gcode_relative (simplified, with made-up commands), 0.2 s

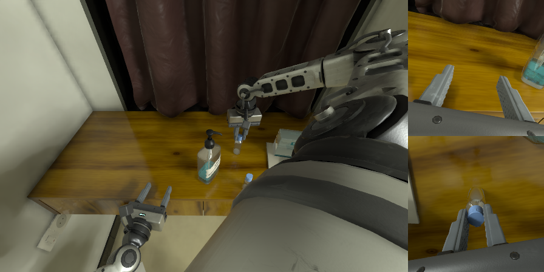R 310 -509 855, -1 0 -100, 68 73 0, 21. L 394 -166 809, 52 -84 -18, -85 -53 0, 62. Base. Head -48 45. Camera 94 -60 1337, 47 -52 -71, -74 -67 0

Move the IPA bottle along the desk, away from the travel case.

T1 G91 G1 X4.1 Y2.5 Z11.5 A-0.2 B-0.1 C-0.3 S14.2
